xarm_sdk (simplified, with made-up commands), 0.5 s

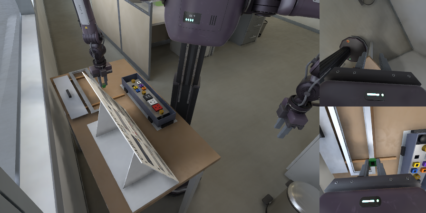R 44 -479 110, 0 0 -100, -69 73 0, 21. L 348 366 265, 0 0 -100, 100 0 0, 38. Base. Camera 919 -41 830, -72 -8 -69, -17 98 6
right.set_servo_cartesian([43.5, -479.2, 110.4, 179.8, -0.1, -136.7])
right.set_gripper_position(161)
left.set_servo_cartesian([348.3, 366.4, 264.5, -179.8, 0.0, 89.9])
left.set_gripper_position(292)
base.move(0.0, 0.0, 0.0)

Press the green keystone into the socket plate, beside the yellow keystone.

right.set_servo_cartesian([-46.1, -357.8, 107.4, 179.7, -0.1, -136.6])
right.set_gripper_position(0)
left.set_servo_cartesian([348.4, 366.8, 264.2, -179.8, 0.0, 89.9])
base.move(-0.2, -0.1, 0.0)
